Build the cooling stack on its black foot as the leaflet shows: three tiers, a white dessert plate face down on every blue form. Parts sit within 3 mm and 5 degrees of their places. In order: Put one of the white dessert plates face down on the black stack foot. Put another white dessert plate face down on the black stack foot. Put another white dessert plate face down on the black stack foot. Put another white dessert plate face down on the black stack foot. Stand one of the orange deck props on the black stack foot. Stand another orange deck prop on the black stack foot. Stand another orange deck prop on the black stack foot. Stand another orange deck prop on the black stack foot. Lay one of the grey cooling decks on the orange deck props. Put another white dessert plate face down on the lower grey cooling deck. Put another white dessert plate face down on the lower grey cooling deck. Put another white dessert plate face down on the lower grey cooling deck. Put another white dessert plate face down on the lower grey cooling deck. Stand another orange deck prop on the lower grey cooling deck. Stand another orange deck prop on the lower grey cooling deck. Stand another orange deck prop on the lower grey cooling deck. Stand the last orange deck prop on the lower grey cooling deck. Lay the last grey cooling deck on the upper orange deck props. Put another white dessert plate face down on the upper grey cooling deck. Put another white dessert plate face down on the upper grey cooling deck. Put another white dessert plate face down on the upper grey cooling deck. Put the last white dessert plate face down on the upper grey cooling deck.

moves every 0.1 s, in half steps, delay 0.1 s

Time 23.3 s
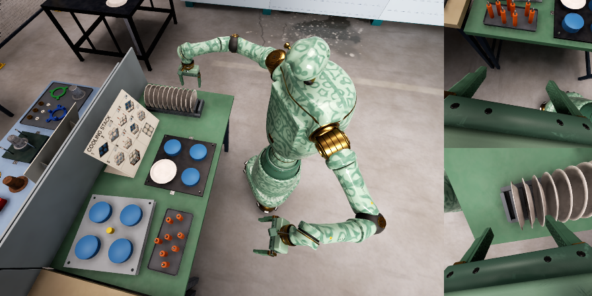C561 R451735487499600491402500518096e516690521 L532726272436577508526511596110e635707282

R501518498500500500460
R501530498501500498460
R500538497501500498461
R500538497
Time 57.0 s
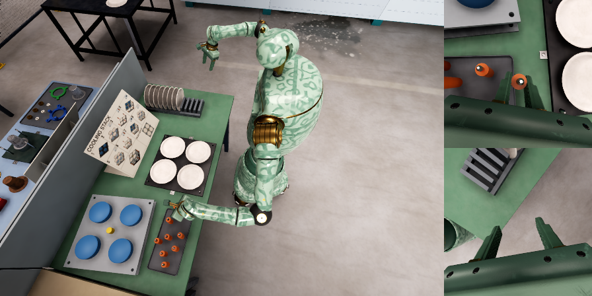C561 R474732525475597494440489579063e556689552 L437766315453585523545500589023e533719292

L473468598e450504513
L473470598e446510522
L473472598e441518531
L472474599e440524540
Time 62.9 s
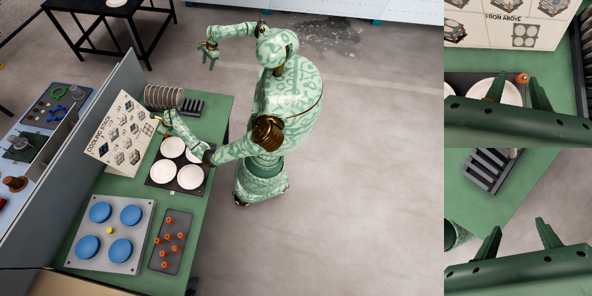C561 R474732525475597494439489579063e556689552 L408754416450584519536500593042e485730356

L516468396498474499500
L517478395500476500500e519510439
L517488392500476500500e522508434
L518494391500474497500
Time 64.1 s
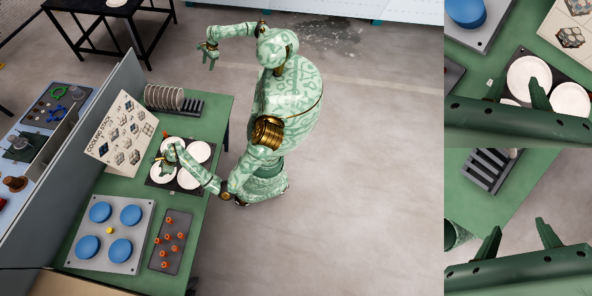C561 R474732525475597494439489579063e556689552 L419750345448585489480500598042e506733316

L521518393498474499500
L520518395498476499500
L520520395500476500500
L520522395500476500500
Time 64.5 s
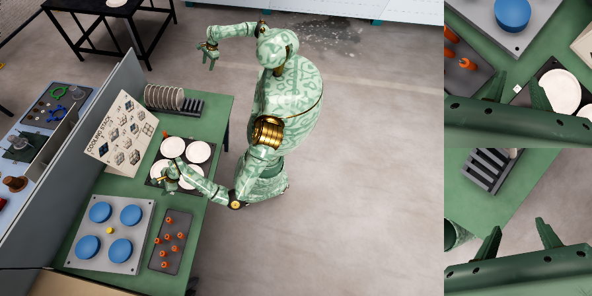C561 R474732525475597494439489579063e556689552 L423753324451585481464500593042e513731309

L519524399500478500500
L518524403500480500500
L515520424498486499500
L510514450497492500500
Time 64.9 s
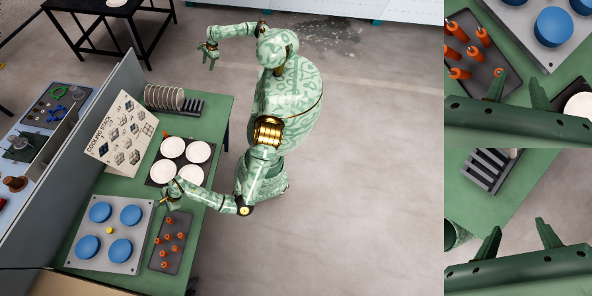C561 R474732525475597494439489579063e556689552 L428759300455585473447500585042e522728301

L505510476
L502504491
hold
hold
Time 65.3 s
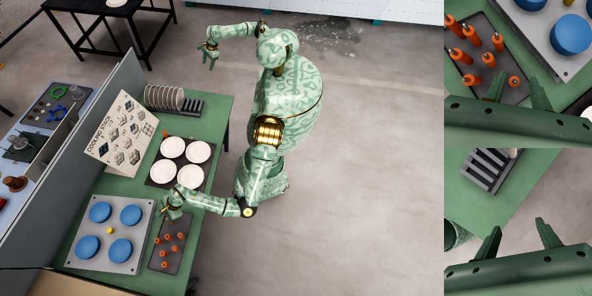C561 R474732525475597494440489579063e556689552 L428761295455585471446500584042e524728301

L502500501
L502510501
L501522498
L501536498501500498500
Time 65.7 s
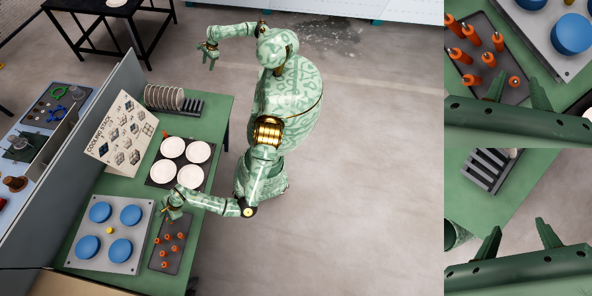C561 R474732525475597494440489579063e556689552 L429763295455584471446500584042e524728301

L501546498
L501544498
L501538498
L502530501
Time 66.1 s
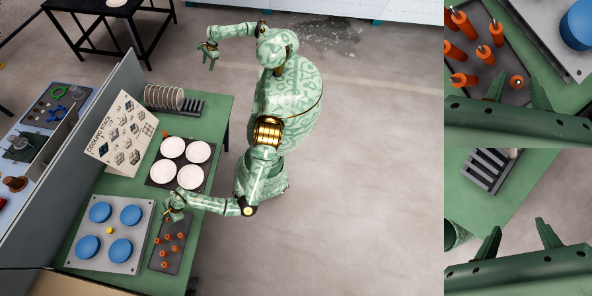C561 R474732525475597494439489579063e556689552 L429772294456585471446500584042e525730303

L502522501
L501512498
L500504500
hold
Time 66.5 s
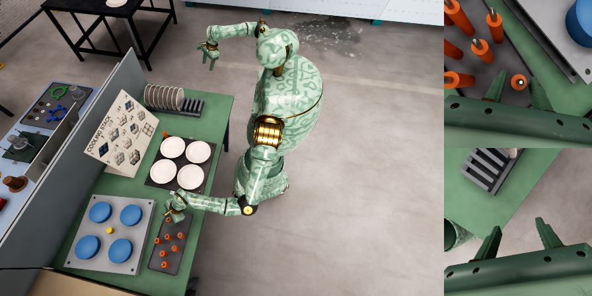C561 R474732525475597494440489579063e556689552 L429776294456585471446500584042e525732304

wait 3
L501498498500500500460
L501498498500500500460
L502500501500500500460
L502500501500500500490
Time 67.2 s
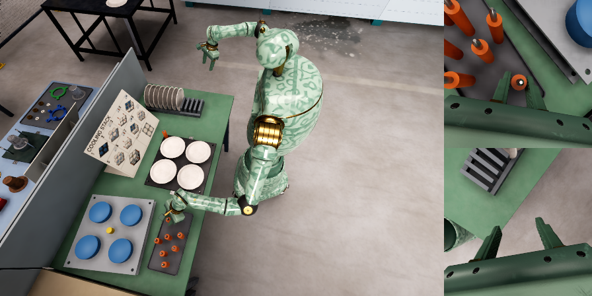C561 R474732525475597494440489579063e556689552 L429776294456585471446500584023e525732304

L500492500500500500490
L500478500500500500490
L488462516502502501500
L469454544500506500500
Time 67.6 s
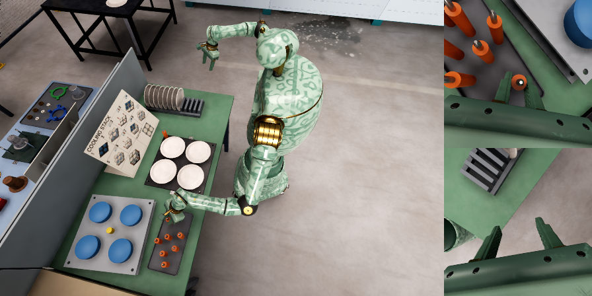C561 R474732525475597494439489579063e556689552 L428773295456585471446500584023e524731304

L452454567498508499500
L441458578500510500500
L437464583500512500500
L439468584500512500500
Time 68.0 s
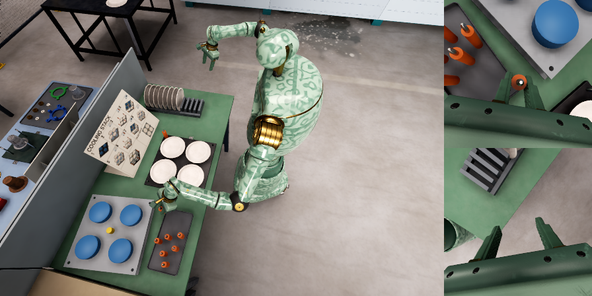C561 R474732525475597494440489579063e556689552 L417764310454585474451501587023e510732312

L437472586499512502500
L436478587499512502500
L438484588500512500500
L438490588500512500500
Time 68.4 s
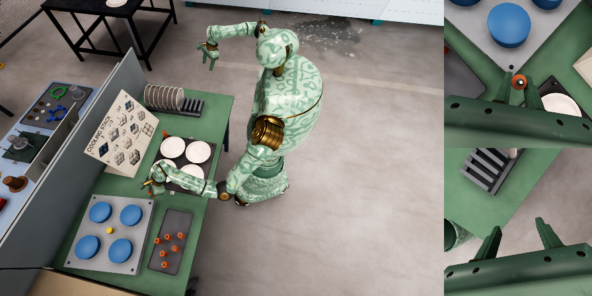C561 R474732525475597494440489579063e556689552 L405759326453585477458501591022e499731321

L439504584502512501500
L444522578500512503500
L459534557499510502500
L480536530
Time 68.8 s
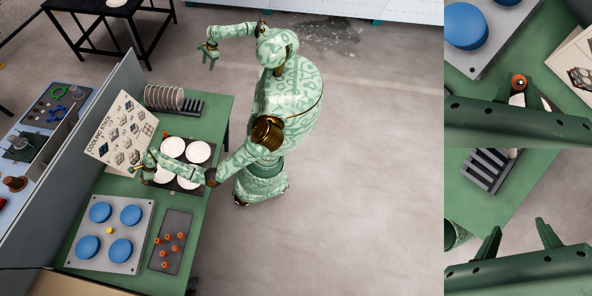C561 R474732525475597494440489579063e556689552 L390761347451585482467502595022e485726338

L496526509502502501500
L502512501
hold
hold
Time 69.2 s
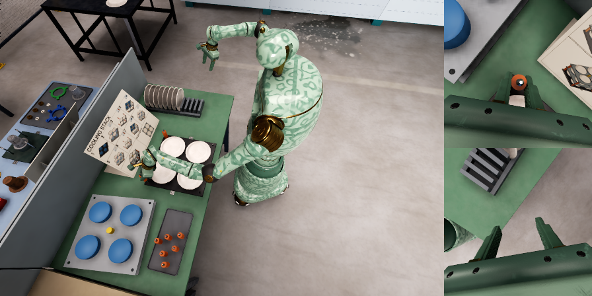C561 R474732525475597494439489579063e556689552 L388766349450585482469501595023e485726339

L506512499
L510524500
L508528499502500501500
L504528501
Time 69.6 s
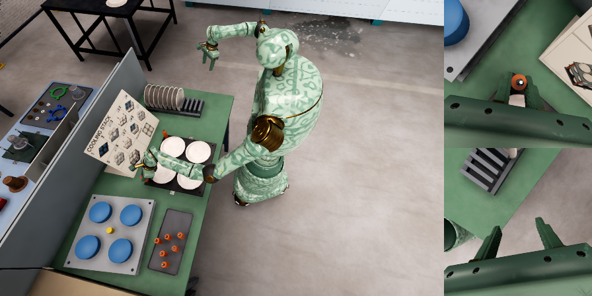C561 R474732525475597494440489579063e556689552 L390769349450585483469501595023e486728339

L503528500
L502522501
L500512500
hold
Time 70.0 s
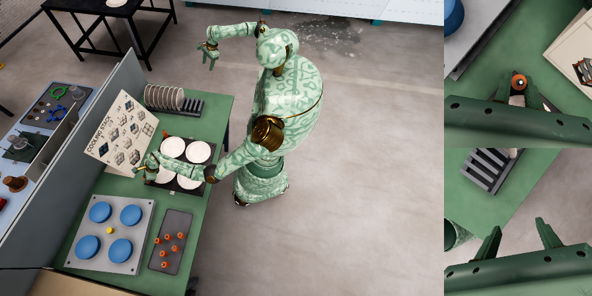C561 R474732525475597494440489579063e556689552 L390775349450585483469501595023e487729339

hold
hold
L500500500
hold
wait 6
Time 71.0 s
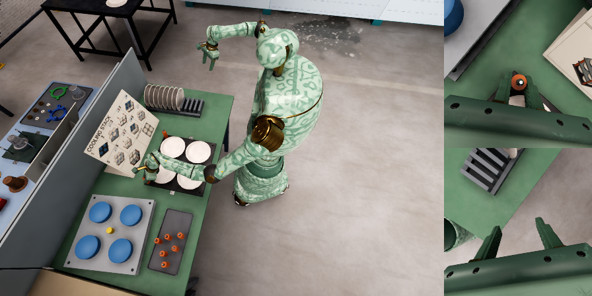C561 R474732525475597494440489579063e556689552 L390775349450585483469501595023e487729339

L500500500500500500520
hold
hold
hold
L501494498
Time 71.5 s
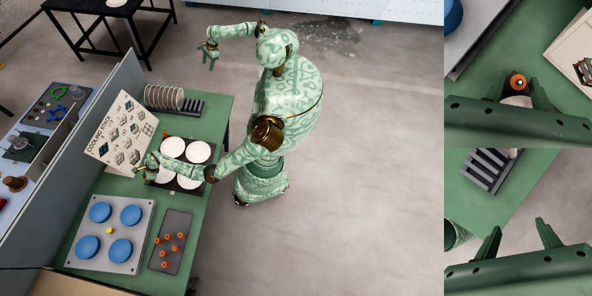C561 R474732525475597494440489579063e556689552 L390775349450585483469501595043e487729339

L501484498
L503470500
L505442496500502497500
L511420488502502494500
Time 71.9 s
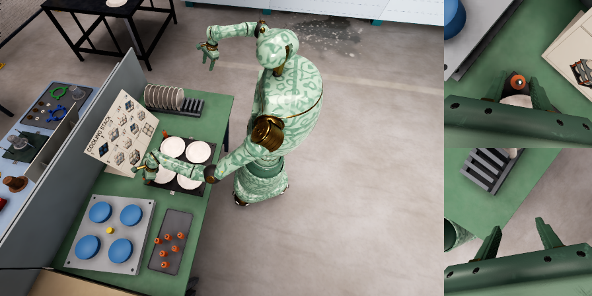C561 R474732525475597494440489579063e556689552 L390771349450585483469501595043e487728339

L525414471503504490500
L538422453502508484500
L550440435502508481500
L560460425505508481500
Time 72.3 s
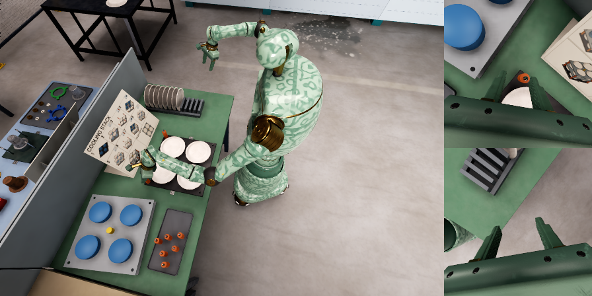C561 R474732525475597494439489579063e556689552 L395754343456589486473502596043e486726334

L564478418505508481500e525494444
L567488415503508480500
L567498415503508480500
L567506415503508482500
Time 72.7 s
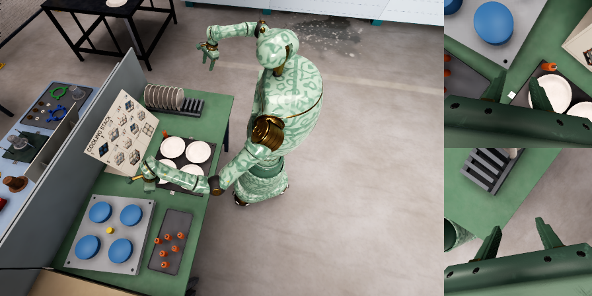C561 R474732525475597494439489579063e556689552 L408748326467594491479502598043e492725322

L565512414503508482500
L565516414503506480500
L567522415503506480500
L568524416505508481500e540492460
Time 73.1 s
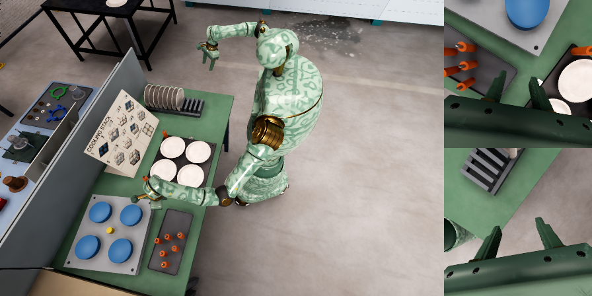C561 R474732525475597494439489579063e556689552 L423750307480598495485502599043e501723311

L566526417503508482500e535492467
L563528420503508482500e532492471
L561530423503508482500
L554530433501506486500
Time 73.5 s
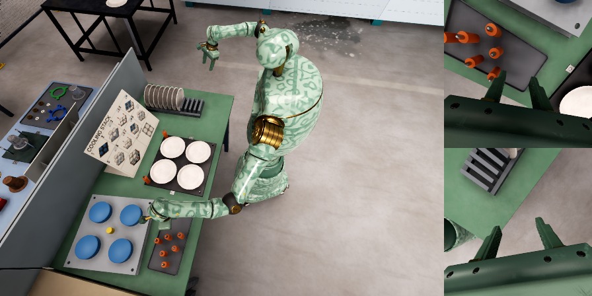C561 R474732525475597494440489579063e556689552 L439756287494600499493500600043e511721301

L539524452499502492500
L523516470
L510508487
hold
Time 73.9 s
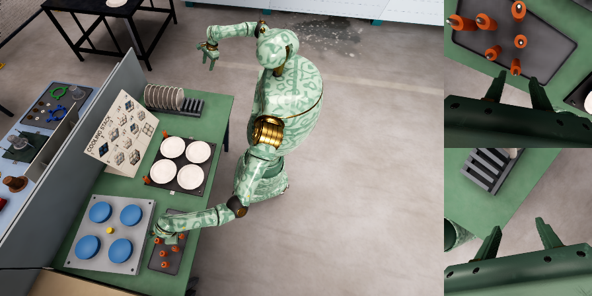C561 R474732525475597494440489579063e556689552 L446761278499600500495500600043e514721300

hold
L500500500
L500508500501502498500
L502520501
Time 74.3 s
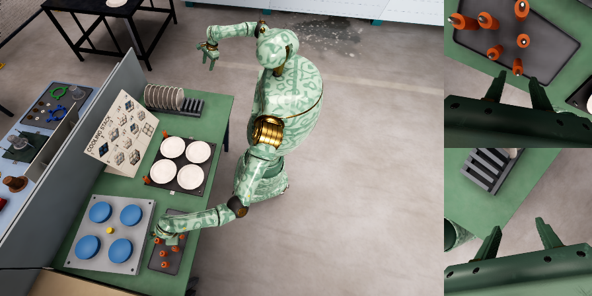C561 R474732525475597494440489579063e556689552 L446762278500600500495500600043e514721300

L502536501
L503546500
L503544500
L500536500
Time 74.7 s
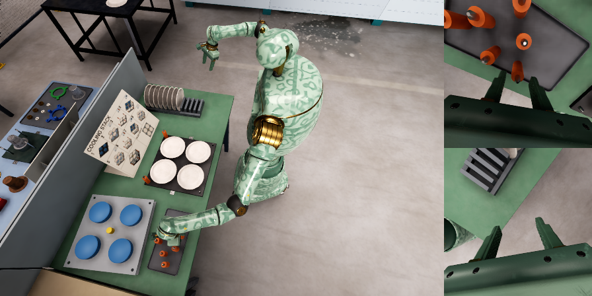C561 R474732525475597494439489579063e556689552 L446771278500600500495500600043e514724302

L500530500
L500522500e499512512
L503512500
hold
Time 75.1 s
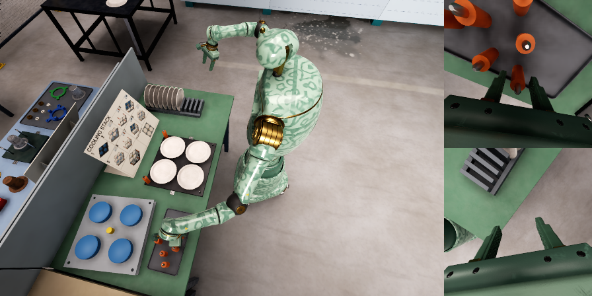C561 R474732525475597494440489579063e556689552 L446776278500600500495500600043e514726304

L500500500
hold
L500498500500500500460
L500498500500500500460
L500498500500500500469
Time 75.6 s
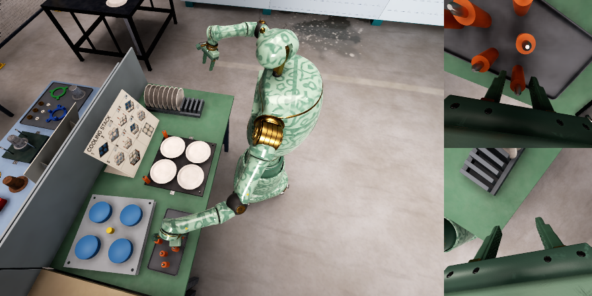C561 R474732525475597494440489579063e556689552 L446776278500600500495500600023e513726304

hold
hold
L502486501
L502472507
L509466534
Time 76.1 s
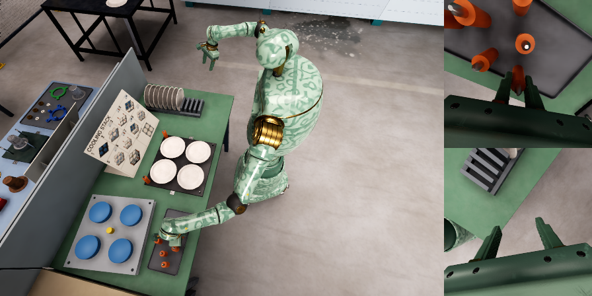C561 R474732525475597494440489579063e556689552 L446774278500600500495500600023e514726303

L518466566
L523472588
L525476597
L527480601
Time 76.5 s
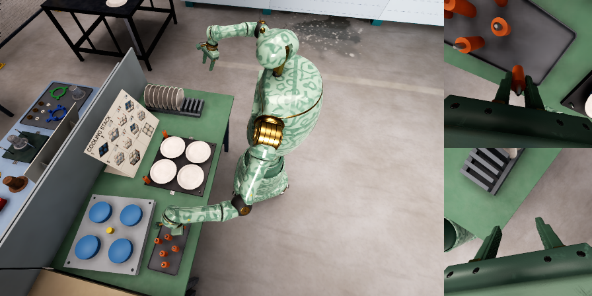C561 R474732525475597494440489579063e556689552 L450768293500600499495501600023e521729302

L527482601e518496489
L527482601e509494492
L527484601e501488488
L527486601e493484490
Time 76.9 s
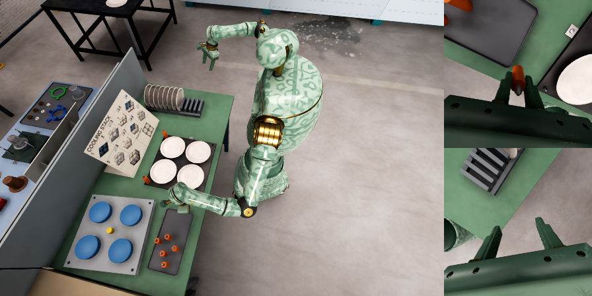C561 R474732525475597494440489579063e556689552 L455763315500600499495501600023e524727300

L525484602e482484494
L524484601e473486499
L524486601e465490506
L525488602e459496514
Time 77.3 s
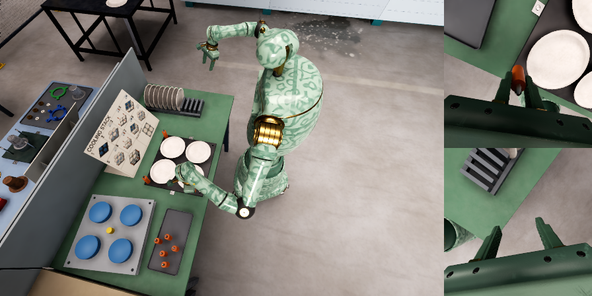C561 R474732525475597494440489579063e556689552 L460761335500600499495501600023e520724299

L525488602e453498522
L525490602e449502531
L525490602e441496535
L525492602e437494540
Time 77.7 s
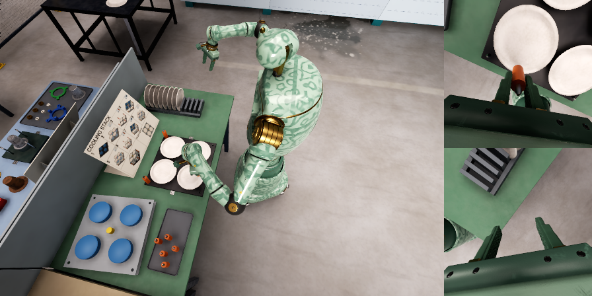C561 R474732525475597494440489579063e556689552 L466759360500600499495501600023e506723306

L525494602
L526496605e435496559
L527498603e436496567
L525504602e442496574
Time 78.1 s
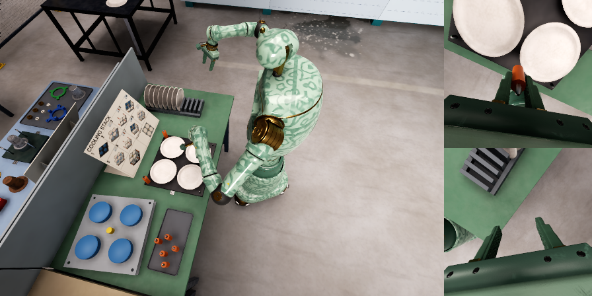C561 R474732525475597494440489579063e556689552 L472758382500600499495501600023e492722319

L524510601
L523518593
L521526581
L513528555e494514548
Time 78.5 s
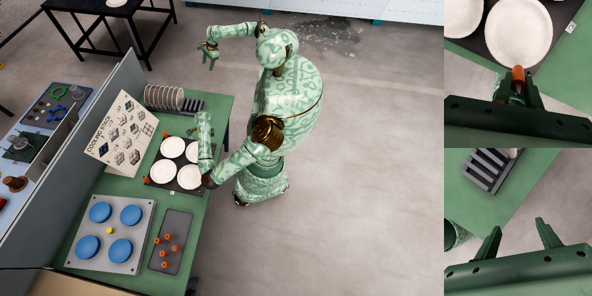C561 R474732525475597494440489579063e556689552 L477761403501600499495501600023e485725336

L507526528e503510520
L503516510
hold
L500500500500498500500
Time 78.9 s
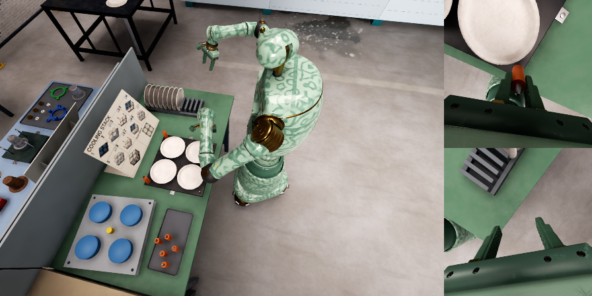C561 R474732525475597494440489579063e556689552 L478766408501600499495501600023e485726339

hold
hold
L508504499
L517512498
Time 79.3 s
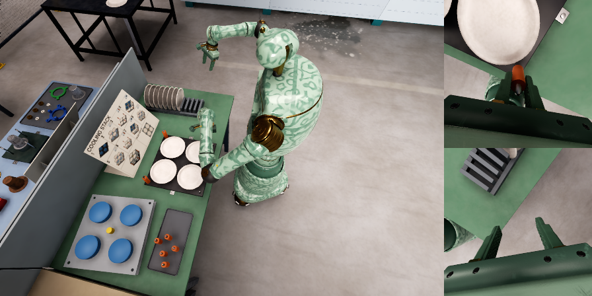C561 R474732525475597494440489579063e556689552 L478766409501600499494501600023e485726339

L520518497500500503500
L518520499
L513524500
L504524501
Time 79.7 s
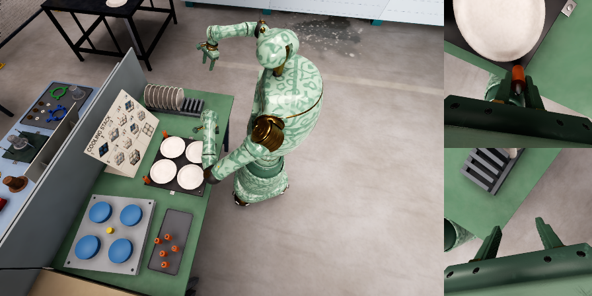C561 R474732525475597494439489579063e556689552 L482770408499600499494500600023e488729338

L500522500
L500516500
L500508500
hold
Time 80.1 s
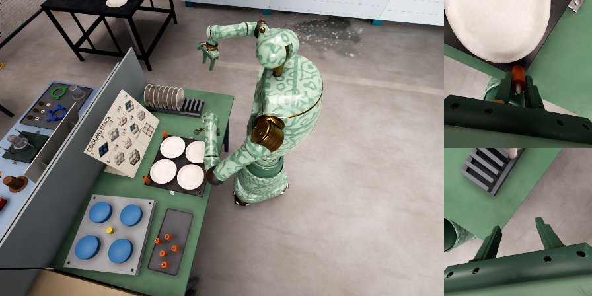C561 R474732525475597494440489579063e556689552 L482775408500600499494501600023e491732338

hold
L500502500500500500519
hold
hold
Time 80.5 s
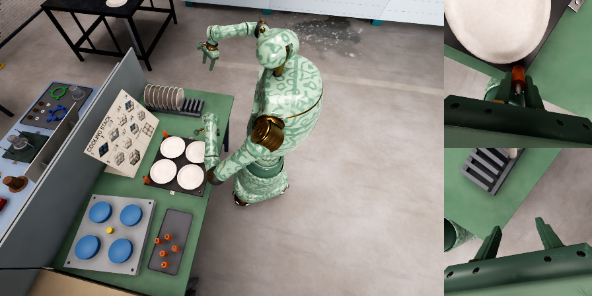C561 R474732525475597494440489579063e556689552 L482775408500600499494501600037e491732338

hold
L501490498
L501474498e489490502
L497454490499498502500e476474495
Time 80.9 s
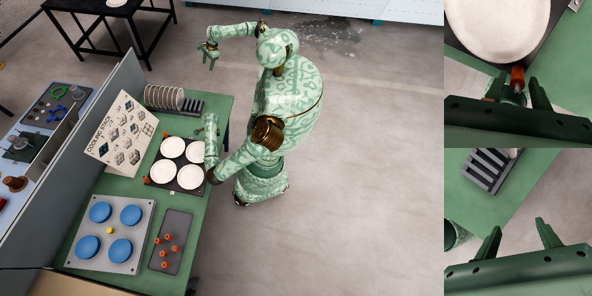C561 R474732525475597494440489579063e556689552 L482773408500600499494501600042e490731338

L491432476499496502500e462450481
L482428451498490503500e467440457
L471444423496482505500e485442434
L461460405495478506500e507450418
